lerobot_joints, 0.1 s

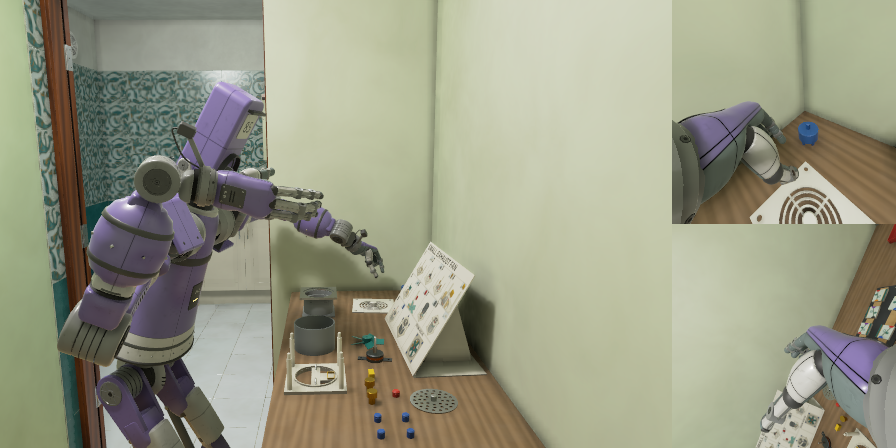R joints 46 66 36 113 98 -76 103, 427 -343 1379, 43 90 2, 84 -40 -36, 96, tips 15 -12 123, 21 106 124, 4 106 125, -13 107 122. L joints 81 94 -79 94 42 -45 109, 459 619 973, 43 -6 -90, -27 -96 -7, 26, tips 15 -18 125, 15 -75 126, 6 -43 74, -10 -40 66. Torso joints 463. Base. Camera 688 -1183 1455, -21 96 -16, 98 21 -1
{"right_j1.pos": 46.4, "right_j2.pos": 66.0, "right_j3.pos": 36.2, "right_j4.pos": 112.8, "right_j5.pos": 98.3, "right_j6.pos": -76.4, "right_j7.pos": 102.7, "right_grip.pos": 100, "right_thumb_x.pos": 14.9, "right_thumb_y.pos": -12.0, "right_thumb_z.pos": 123.1, "right_index_x.pos": 21.1, "right_index_y.pos": 105.6, "right_index_z.pos": 124.2, "right_middle_x.pos": 3.9, "right_middle_y.pos": 106.3, "right_middle_z.pos": 125.3, "right_ring_x.pos": -12.5, "right_ring_y.pos": 106.7, "right_ring_z.pos": 121.6, "left_j1.pos": 81.2, "left_j2.pos": 93.9, "left_j3.pos": -78.7, "left_j4.pos": 94.0, "left_j5.pos": 42.3, "left_j6.pos": -45.2, "left_j7.pos": 109.5, "left_grip.pos": 27, "left_thumb_x.pos": 15.1, "left_thumb_y.pos": -18.0, "left_thumb_z.pos": 124.7, "left_index_x.pos": 15.2, "left_index_y.pos": -75.5, "left_index_z.pos": 125.6, "left_middle_x.pos": 6.1, "left_middle_y.pos": -43.3, "left_middle_z.pos": 74.1, "left_ring_x.pos": -10.0, "left_ring_y.pos": -40.0, "left_ring_z.pos": 66.2, "t1.pos": 463.4, "forward.pos": 0.0, "left.pos": 0.0, "turn_left.pos": 0.0}

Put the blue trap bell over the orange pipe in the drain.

{"right_j1.pos": 46.4, "right_j2.pos": 66.0, "right_j3.pos": 36.2, "right_j4.pos": 112.8, "right_j5.pos": 98.4, "right_j6.pos": -76.4, "right_j7.pos": 102.7, "right_grip.pos": 100, "right_thumb_x.pos": 14.9, "right_thumb_y.pos": -12.0, "right_thumb_z.pos": 123.1, "right_index_x.pos": 21.1, "right_index_y.pos": 105.6, "right_index_z.pos": 124.3, "right_middle_x.pos": 3.9, "right_middle_y.pos": 106.3, "right_middle_z.pos": 125.3, "right_ring_x.pos": -12.6, "right_ring_y.pos": 106.7, "right_ring_z.pos": 121.6, "left_j1.pos": 81.9, "left_j2.pos": 86.7, "left_j3.pos": -77.2, "left_j4.pos": 83.6, "left_j5.pos": 42.4, "left_j6.pos": -48.0, "left_j7.pos": 114.7, "left_grip.pos": 27, "left_thumb_x.pos": 15.5, "left_thumb_y.pos": -18.6, "left_thumb_z.pos": 124.7, "left_index_x.pos": 15.1, "left_index_y.pos": -75.5, "left_index_z.pos": 125.6, "left_middle_x.pos": 6.5, "left_middle_y.pos": -43.2, "left_middle_z.pos": 74.6, "left_ring_x.pos": -10.0, "left_ring_y.pos": -40.0, "left_ring_z.pos": 66.3, "t1.pos": 463.3, "forward.pos": 0.0, "left.pos": 0.1, "turn_left.pos": 0.0}
